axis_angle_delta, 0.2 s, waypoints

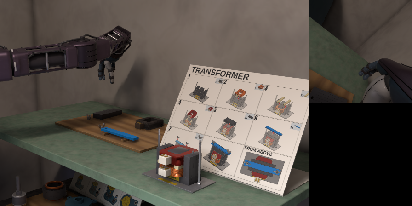R 604 -346 158, 5 -1 -100, 66 75 2, 68, tips 13 0 104, 20 80 105, 5 80 105, -8 34 56, -18 32 51. Base. Camera -1043 -974 454, 94 25 -22, 26 -97 1

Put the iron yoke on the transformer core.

position: -0.1 0.0 -0.6; rotation: -0.43 -0.89 0.16 9.3; gripper: 5.8; thumb: 0.0 0.9 0.1; index: 0.0 -0.2 0.1; middle: 0.0 -0.5 0.1; ring: 0.0 0.0 -0.2; little: 0.0 0.1 -0.1
base: 0.0 0.0 0.0
